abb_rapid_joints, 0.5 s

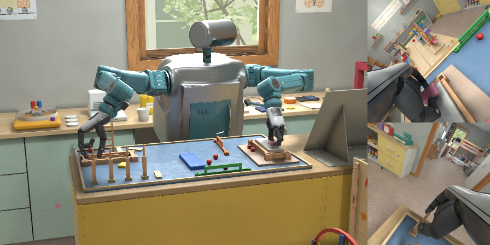R joints 130 59 -121 62 66 -81 106, 603 -634 108, 26 -4 -97, -14 -99 0, 13, tips 15 27 124, 15 67 125, 6 43 74. L joints 107 18 -89 86 60 -73 61, 637 28 62, 0 1 -100, -98 19 0, 13, tips 17 -27 107, 17 -66 108, 6 -45 63. Torso joints 177. Base. Camera 2159 -974 591, -89 38 -24, 39 92 -1
T_ROB_R: MoveAbsJ [129.8,59.3,-121.3,61.9,66.0,-80.6,106.0], vmax, fine, tool0;
T_ROB_R: g_MoveTo 13.5;
T_ROB_R: Set_thumb [14.8,26.8,123.8];
T_ROB_R: Set_index [15.2,67.0,124.9];
T_ROB_R: Set_middle [6.2,43.5,74.2];
T_ROB_L: MoveAbsJ [107.4,18.1,-89.4,85.8,60.3,-72.7,61.4], vmax, fine, tool0;
T_ROB_L: g_MoveTo 13.2;
T_ROB_L: Set_thumb [17.3,-27.0,106.6];
T_ROB_L: Set_index [17.4,-65.7,107.7];
T_ROB_L: Set_middle [6.4,-44.7,62.9];
Set_torso [176.9];
Set_base [0.0,0.0,0.0];

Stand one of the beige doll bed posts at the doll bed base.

T_ROB_R: MoveAbsJ [127.1,60.2,-121.0,63.4,65.2,-78.2,107.7], vmax, fine, tool0;
T_ROB_R: g_MoveTo 11.7;
T_ROB_R: Set_thumb [14.8,28.8,124.8];
T_ROB_R: Set_index [15.2,65.0,125.9];
T_ROB_R: Set_middle [6.1,43.4,74.2];
T_ROB_L: MoveAbsJ [105.9,18.9,-89.5,86.4,59.3,-70.9,61.7], vmax, fine, tool0;
T_ROB_L: g_MoveTo 0.0;
T_ROB_L: Set_thumb [17.3,-33.7,104.0];
T_ROB_L: Set_index [18.6,-57.7,104.4];
T_ROB_L: Set_middle [6.4,-44.8,62.9];
Set_base [-0.1,-0.1,0.0];
